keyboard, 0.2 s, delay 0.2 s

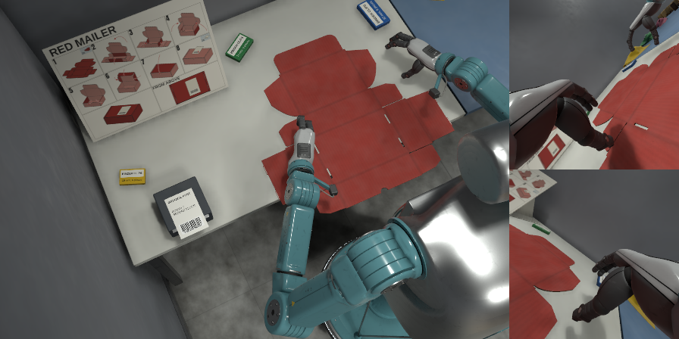R 412 1273 798, -40 88 26, -49 -45 75, 82, tips 15 -2 125, 21 94 125, 4 95 125. L 130 1273 556, -3 83 56, -5 56 -83, 63, tips 15 -4 125, 21 -81 125, 4 -82 125. Base. Camera 2122, 0 94 34, 100 0 0

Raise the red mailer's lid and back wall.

R> a3 f4 w9 k6 q1 j4 x14 thumb 0 3 0 index 0 -3 0 middle 0 -3 0 L> d26 f2 s17 k3 e8 j1 x16 thumb 1 -4 0 index 0 7 -1 middle 0 4 0
